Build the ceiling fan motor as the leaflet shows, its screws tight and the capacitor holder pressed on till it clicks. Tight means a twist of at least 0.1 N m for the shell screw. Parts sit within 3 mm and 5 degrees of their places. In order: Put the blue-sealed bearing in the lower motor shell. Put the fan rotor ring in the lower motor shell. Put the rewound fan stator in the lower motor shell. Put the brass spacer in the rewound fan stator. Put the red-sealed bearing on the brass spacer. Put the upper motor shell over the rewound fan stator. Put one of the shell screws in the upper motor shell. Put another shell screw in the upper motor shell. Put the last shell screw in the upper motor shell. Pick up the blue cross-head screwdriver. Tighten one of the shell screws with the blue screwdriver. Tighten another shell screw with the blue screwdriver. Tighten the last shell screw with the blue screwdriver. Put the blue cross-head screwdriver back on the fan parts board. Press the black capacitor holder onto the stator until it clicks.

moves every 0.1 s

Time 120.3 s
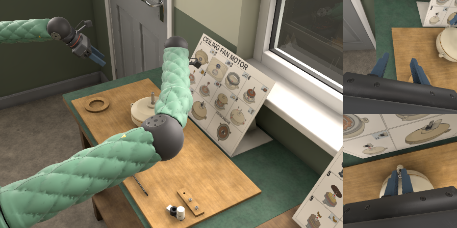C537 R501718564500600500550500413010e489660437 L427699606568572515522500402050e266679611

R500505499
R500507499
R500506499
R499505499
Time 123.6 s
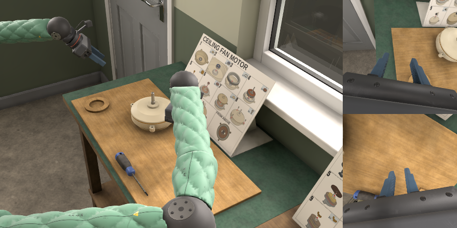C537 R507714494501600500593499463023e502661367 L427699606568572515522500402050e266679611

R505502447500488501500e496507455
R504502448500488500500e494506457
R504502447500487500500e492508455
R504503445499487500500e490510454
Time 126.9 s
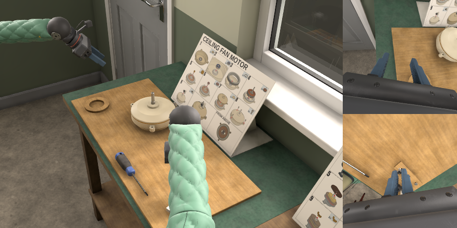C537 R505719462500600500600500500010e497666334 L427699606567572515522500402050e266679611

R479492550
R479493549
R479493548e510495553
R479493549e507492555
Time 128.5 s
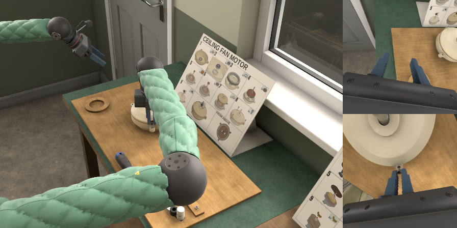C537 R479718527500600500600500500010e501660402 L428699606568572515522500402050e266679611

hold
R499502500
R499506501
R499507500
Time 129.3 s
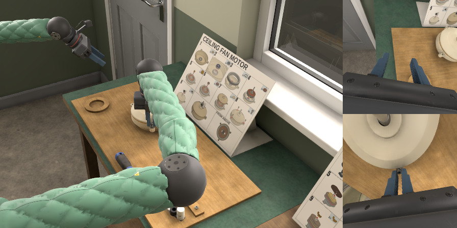C537 R479720527500600500600500500010e501662402 L427699606568572515522500402050e266679611

hold
hold
hold
R499502499
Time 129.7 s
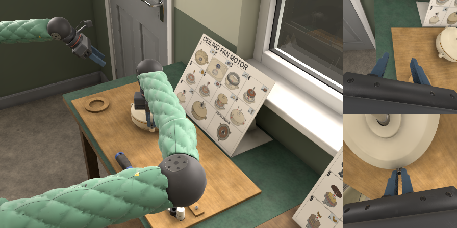C537 R479721527500600500600500500010e501662402 L427699606568572515522500402050e267679611

R499498499
R499494499
R499490499
R499491498
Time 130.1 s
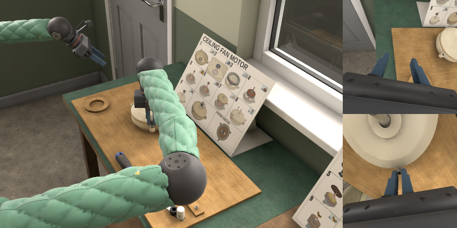C537 R479718527500600500600500500010e501661402 L428699606568572515522500402050e266679611

hold
hold
hold
R500502498
R501505498
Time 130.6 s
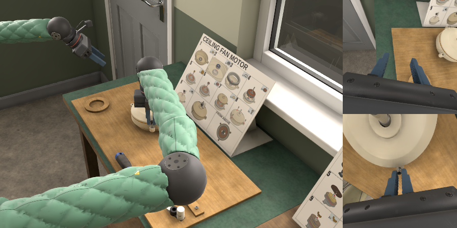C537 R479719527500600500600500500010e501661402 L427699606568572515522500402050e266679611

R501506498
R500505499
R499505499
R499507499
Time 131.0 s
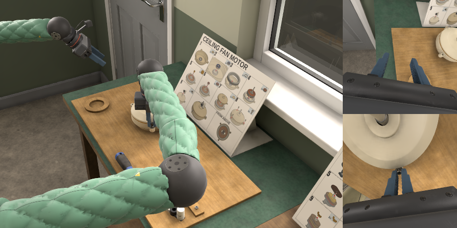C537 R480721527500600500600500500010e501662402 L427699606568572515522500402050e266679611

hold
hold
hold
hold
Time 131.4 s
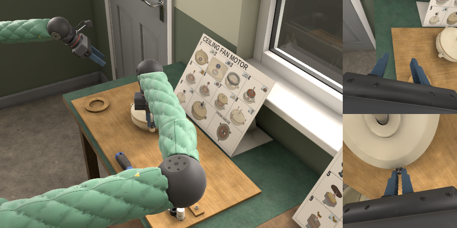C537 R479721527500600500600500500010e501662402 L427699606568572515522500402050e267679611

R500502499
R500498499
R499494499
R499491499
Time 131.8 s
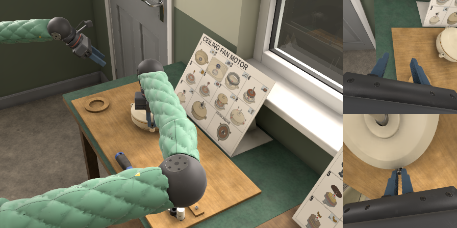C537 R480720527500600500600500500010e501662402 L428699606567572515522500402050e267679611

R499491498
hold
hold
hold
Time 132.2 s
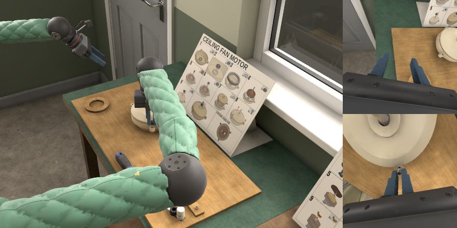C537 R479718527500600500600500500010e501661402 L427699606568572515522500402050e266679611

R499502500
R499504501
R499505500
R499505499
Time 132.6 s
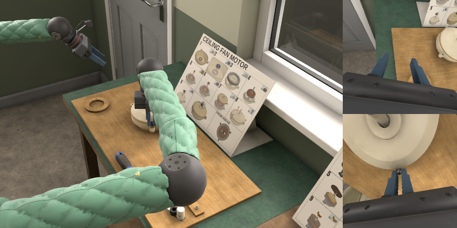C537 R479720528500600500600500500010e501662403 L427699606568572515522500402050e266679611

R499505499
R500506499
hold
hold
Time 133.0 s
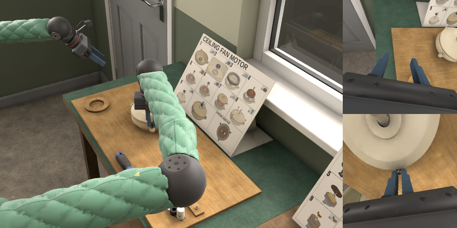C537 R479721528500600500600500500010e501663403 L427699606568572515522500402050e266679611

R500502499e499501506
R500498499
R499494499
R499490498
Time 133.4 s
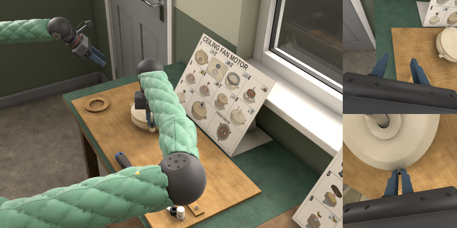C537 R479720528500600500600500500010e501661403 L428699606567572515522500402050e266679611

hold
hold
R500498499
hold
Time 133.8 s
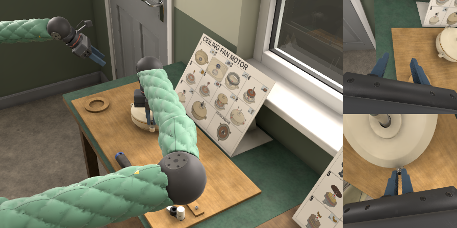C537 R479718527500600500600500500010e501661403 L427699606568572515522500402050e266679611

hold
hold
R499501497
R499504496
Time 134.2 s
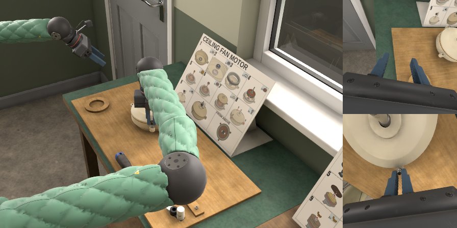C537 R479719527500600500600500500010e501661402 L427699606568572515522500402050e266679611

R500506496
R500506498
R500505499
R499504499
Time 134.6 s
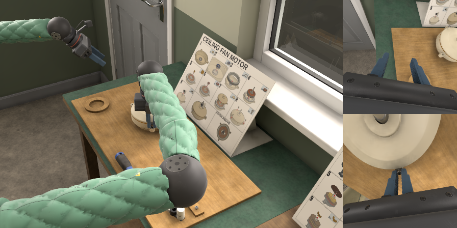C537 R479722527500600500600500500010e501662402 L427699606568572515522500402050e266679611

R499502499
hold
hold
hold
R499498499500500500510
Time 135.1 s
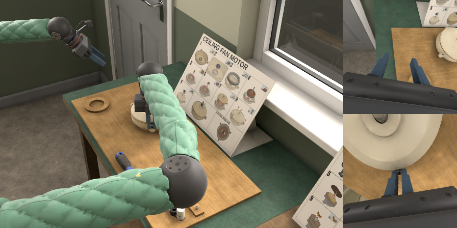C537 R479723527500600500600500500010e501663402 L427699606568572515522500402050e266679611

hold
hold
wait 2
R500499498
hold
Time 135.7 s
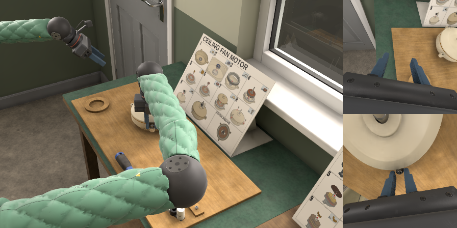C537 R479723527500600500600500500020e501663402 L427699606568572515522500402050e266679611

hold
hold
R500489499500499500500
R501480497500497500503
R505477485500491500500
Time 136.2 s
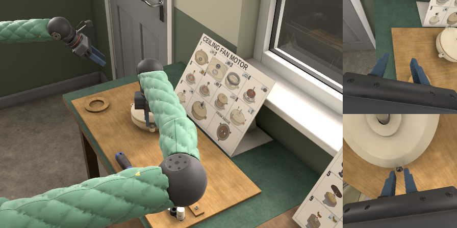C537 R479719526500600500600500502020e501661402 L428699606568572515522500402050e266679611

R511481470500486500500
R517488457501483500500
R520496449501483500500e505504454
R521501447500483500500
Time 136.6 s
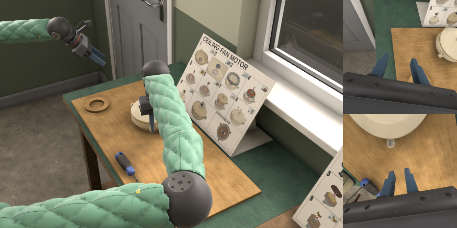C537 R486714510500600501597500525023e503660384 L428699606568572515522500402050e266679611

R521501448499483500500
R520501448499483500500
R521501447500483500500
R521501447500483501500e496510453
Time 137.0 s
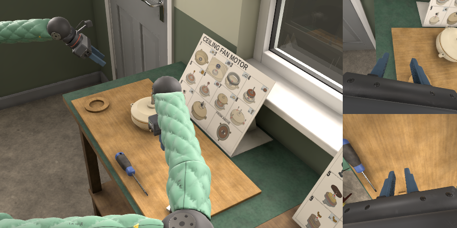C537 R495715488501600501587499549023e503664361 L427699606568572515522500402050e266679611

R520502447499483501500e494509455
R521501447499483500500e492509455
R521502448500483500500e490511456
R521501447500483500500e488510456
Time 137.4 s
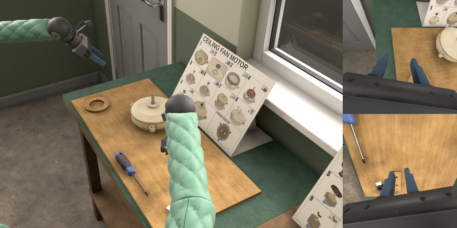C537 R504716466500600500572500570023e498668339 L427699606568572515522500402050e266679611

R520502447500484500500e486508457
R520504449500484500500
R519508454500485500500
R512514469499490500500
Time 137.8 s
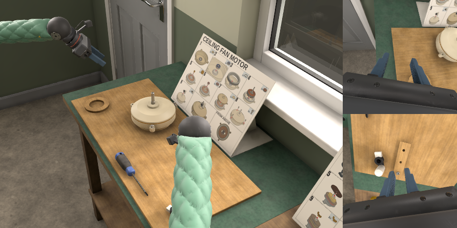C537 R513718445500600501553499585023e491672320 L427699606568572515522500402050e266679611

R505516486499496500500
R501512496
hold
hold
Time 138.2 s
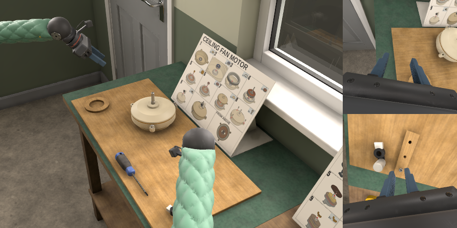C537 R514724441500600500550500587023e490674317 L428699606567572515522500402050e266679611

hold
hold
R500506500
R500513500
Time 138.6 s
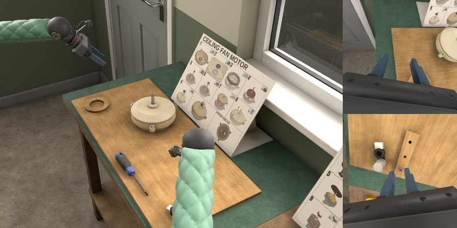C537 R514724441500600500550500587023e490674317 L427699606568572515522500402050e266679611

R500516500
R500513499
R500508499
hold
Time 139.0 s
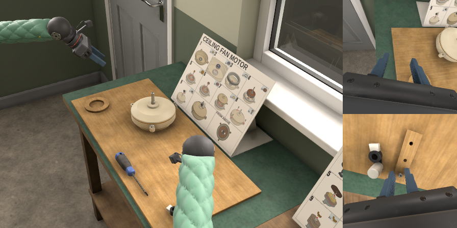C537 R514730441500600500550500587023e491677317 L428699606568572515522500402050e266679611

hold
R499498499500500500477
hold
hold
hold
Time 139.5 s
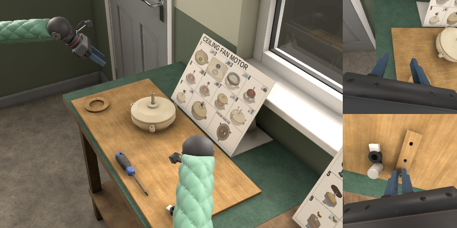C537 R514730442500600500550501587010e491677317 L427699606568572515522500402050e266679611

hold
hold
R500491499e501494502
R499482499
R497471503
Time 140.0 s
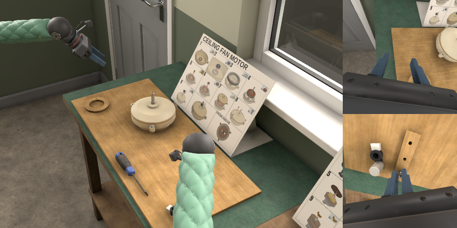C537 R514727442500600500550500587010e491674317 L428699606568572515522500402050e266679611

R494466511
R487472527
R480484543
R477492549e518492549
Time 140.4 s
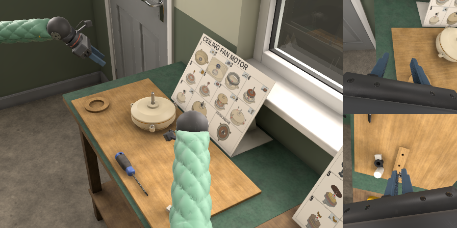C537 R510717450500600500550501587010e495670328 L427699606568572515522500402050e266679611

R476494551e516490549
R475494550e514491550
R475495550
R476495549
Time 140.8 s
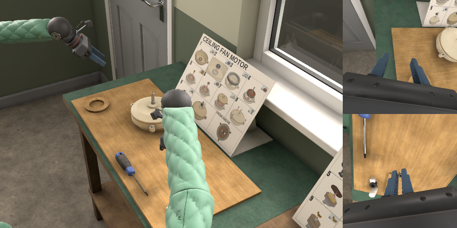C537 R499714475500600499550501586010e501666349 L427699606568572515522500402050e266679611

R476496550
R476495550e506495555
R476495550e503493557
R476494550
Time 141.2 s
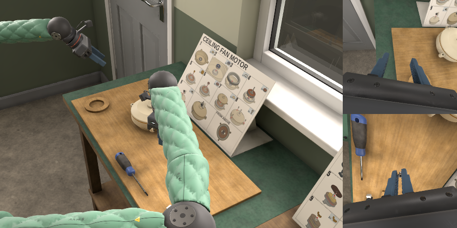C537 R490713494500600499550501586010e503663372 L428699606567572515522500402050e266679611

R476495549
R476494550
R476495550
R476495550e491496558
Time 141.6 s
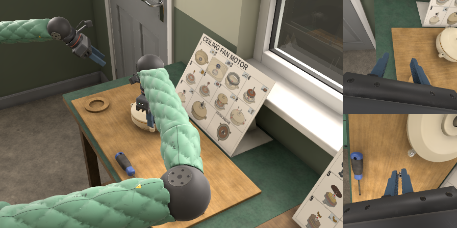C537 R479711519500600499550501586010e502661395 L427699606568572515522500402050e266679611

R475495550
R475494550
R476495549
R477494549
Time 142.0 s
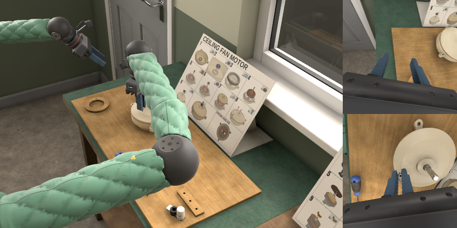C537 R469709541500600499550501586010e496659418 L427699606568572515522500402050e266679611

R476496550
R478505545
R481514539
R488520524
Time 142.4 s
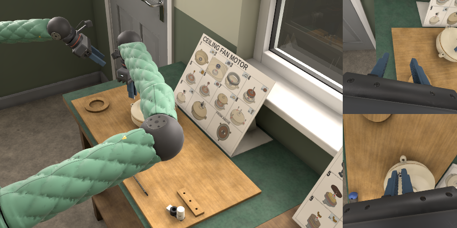C537 R459712561499600499550501587010e488660438 L427699606568572515522500402050e267679611

R495520509
R500511500
R500502498
hold
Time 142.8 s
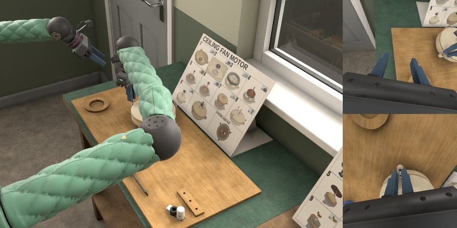C537 R458718564500600500550501586010e488663441 L428699606568572515522500402050e267679611

hold
R499502499
R499506499
R499507499
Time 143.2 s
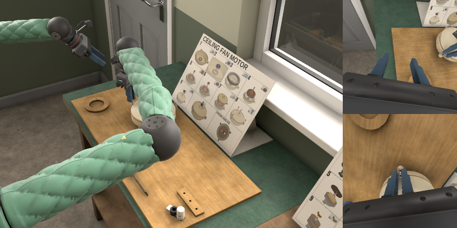C537 R458719564500600499550501587010e488664441 L427699606568572515522500402050e266679611

R500506499
R500505498e498504505
R500504498
R499502499
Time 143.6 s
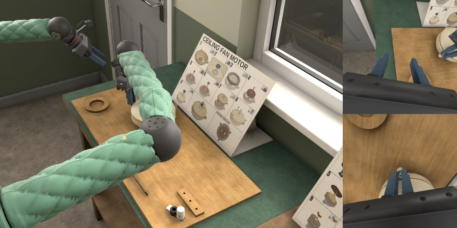C537 R458722564500600500550501587010e488665441 L427699606568572515522500402050e266679611

hold
hold
R500500498501500500510
hold
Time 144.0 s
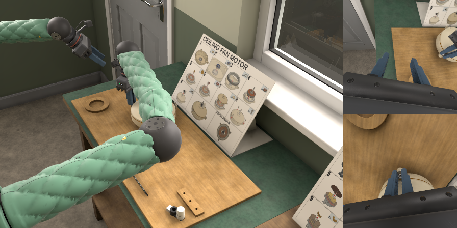C537 R458722564500600500550500586013e488665441 L427699606568572515522500402050e267679611

hold
hold
R499498499
hold
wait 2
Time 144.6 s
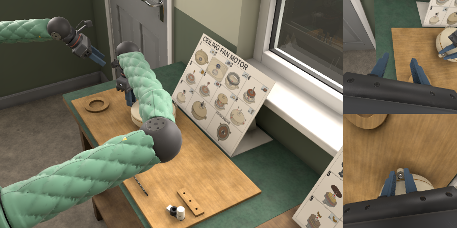C537 R458723564500600500550500586020e488665440 L427699606568572515522500402050e267679611

R500489499 L500489496500505499500
R499480498501501501500 L501480491500510499505
R499470491504504504500 L503475478500514499500
R499468480507507507535 L506476466500517499500
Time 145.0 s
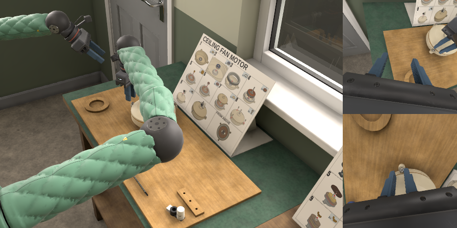C537 R458714562496600504554498584020e489663438 L428692600570571504506499400055e267678611

R501478465508508508500 L508478457500519499500
R501493454508508509500 L509480453500520499500
R501501449508508509500 L508482451500520499500
R501502448508508509500 L508482451499520499500
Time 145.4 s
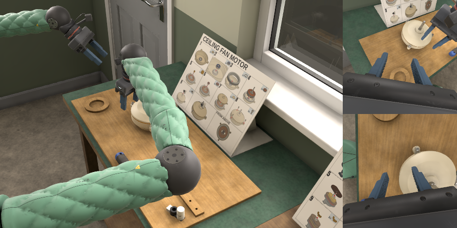C537 R458711543486597518564496577055e499667415 L432684581569570484477500403055e273676613

R501502448507507508500e516520440 L507482452499520499500e524493506
R501502448507507508500e513519439 L506482452499520499500e526492505
R501502448507507508500 L506482452499520499500e529491505
R501502447507508509500 L506482452499520499500
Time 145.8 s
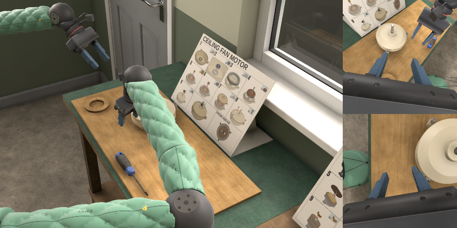C537 R459712524478593529571495570055e504674387 L435678563563569466453499412055e283672615

R502501448508508509500 L507482453500520499500
R502502448508508509500 L506483452500520499500
R502502449507507508500e494519435 L506485452499519499500
R501502448507507508500 L505489455499519499500
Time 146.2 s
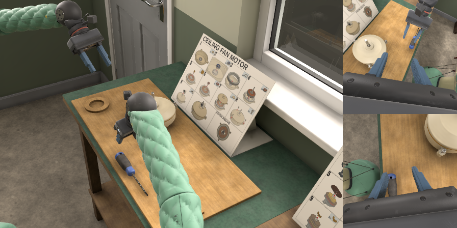C537 R460713499471585544580497560055e503683357 L438670540550568447427500431055e297669617

R501504452507507507500 L502500470499513499500
R502509457506506507500 L501511484499507499500
R500514473504503505500 L499510495500502500500
R500516488 L499504498
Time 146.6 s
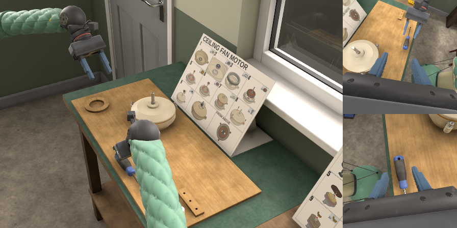C537 R460717485468579552584499554055e498690333 L438673534545568442421500438055e303670617

R500511496
hold
hold
L499498499
hold
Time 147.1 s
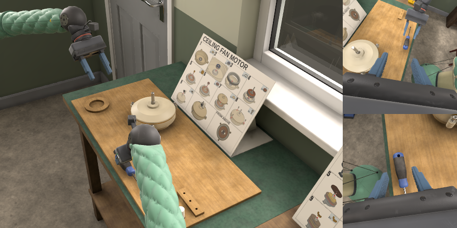C537 R461720484467579552584500554055e497691331 L438674534545568442421500438055e303670617

hold
R499499500
L499499499
hold
R500498499
hold
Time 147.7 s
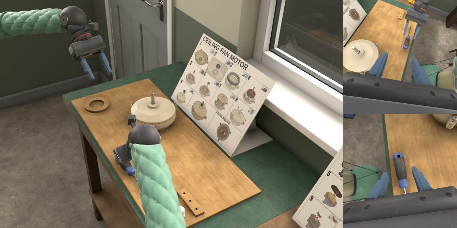C537 R460720484467579552584500554055e497691332 L438674534545568442421500438055e303670617

hold
R499505500
R499512500e501505501
R499518500 Le503498500
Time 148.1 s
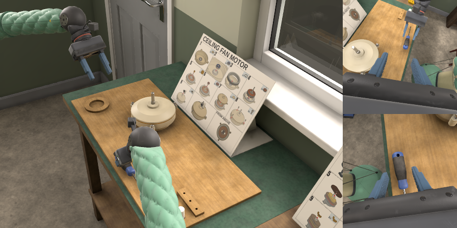C537 R460723484467579552584500554055e497692332 L438674534545568442421500438055e303671617

R499521499
R499518499
R499515498 L499500499
R500506499
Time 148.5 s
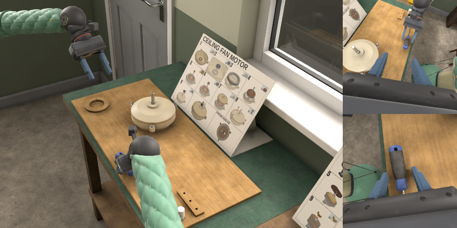C537 R460731484467579552584500554055e497695331 L438674535545568442421500438055e303669617

hold
hold
R499498499500500500460
R499498499500500500460
R499498500500500500460
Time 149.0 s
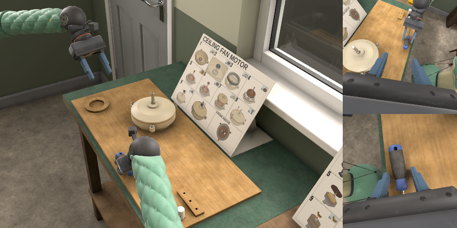C537 R460731484467579552584500554038e497695331 L438674535545568442421500438055e303669617

R500499500500500500462
R500499499
hold
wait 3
R499490500503499502500
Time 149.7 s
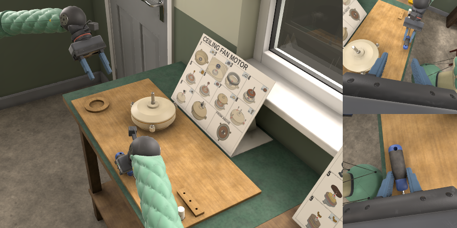C537 R460731484467579552584500554031e497695331 L438674535545568442421500438055e303669617

R499479501507499505500 L500498498
R499469503511498507500 L502498494
R498462505513497509500 L504497489
R499458508515497510500 L508496483
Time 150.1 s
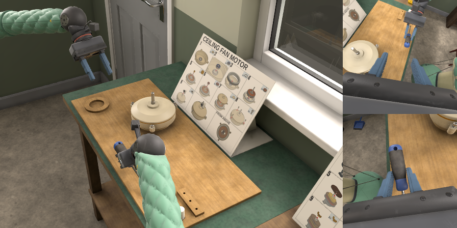C537 R460720486458568561583500556031e495697328 L439674533545568442421500438055e305669617

R500458512515497511500 L512494478
R501458515515497511500 L515493472
R501458517515498511500 L516493469
R501460517515498511500e503519515 L515493471e531489497
